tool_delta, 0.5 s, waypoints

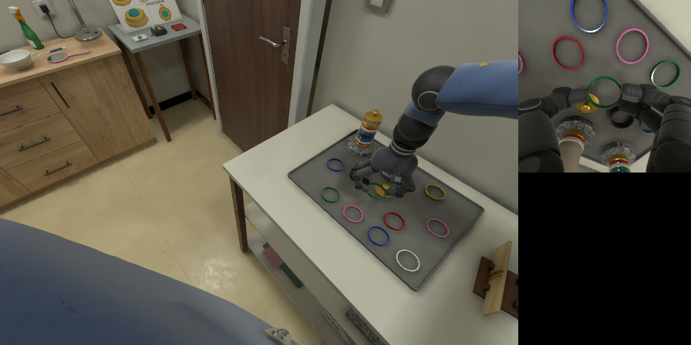R 363 640 459, 0 100 1, -94 0 35, 49, tips 0 -37 161, 15 34 160, -15 34 160. Camera 703, 0 77 64, 100 0 0

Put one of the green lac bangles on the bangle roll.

R418462405502500506485t500509497i500494498m500494498
